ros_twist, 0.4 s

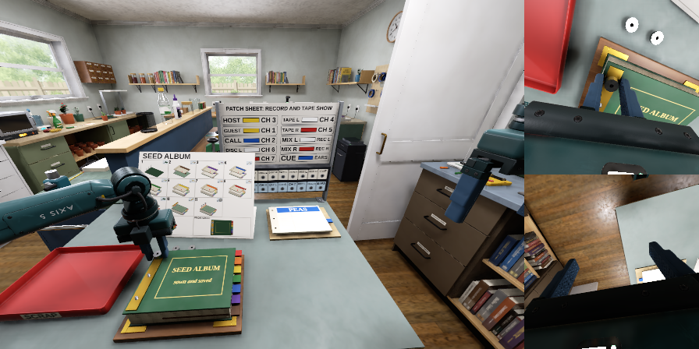R 330 -366 304, 0 0 -100, 0 100 0, 110. L 473 254 83, 1 -1 -100, 17 -98 2, 26. Base. Camera 121 -4 473, 90 -4 -43, -4 -100 0

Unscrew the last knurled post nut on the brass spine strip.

right_twist: {linear: {x: 0.000, y: 0.000, z: 0.000}, angular: {x: 0.00, y: 0.00, z: 0.00}}
right_gripper: {position: 0.110}
left_twist: {linear: {x: 0.001, y: -0.001, z: 0.001}, angular: {x: 0.01, y: -0.02, z: -1.69}}
left_gripper: {position: 0.026}
cmd_vel: {linear: {x: 0.000, y: 0.000}, angular: {z: 0.000}}
